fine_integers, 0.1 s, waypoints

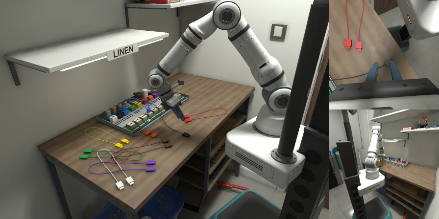R 362 277 91, -28 -38 -88, -95 22 20, 31. Base. Camera -374 918 651, 71 -53 -47, -61 -79 -4
36222,27744,9091,17005,-20459,1665,3058,0,0,0

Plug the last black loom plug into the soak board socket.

36006,27773,8854,20706,-16227,-912,3058,3,0,1
